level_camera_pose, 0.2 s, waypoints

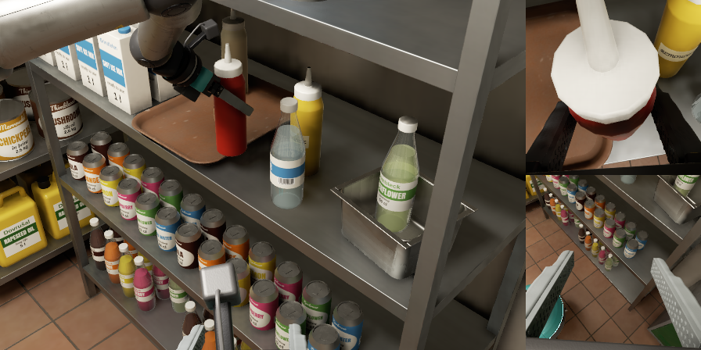R -17 448 355, 3 58 82, 100 -3 -1, 80. L -55 549 988, 56 70 44, 63 -1 -78, 60. Camera 693, 0 59 81, 100 0 0
R496612339503558582600497499080 L486637497556570544563499422060

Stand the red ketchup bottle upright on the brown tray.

L479637507554570547567499425058
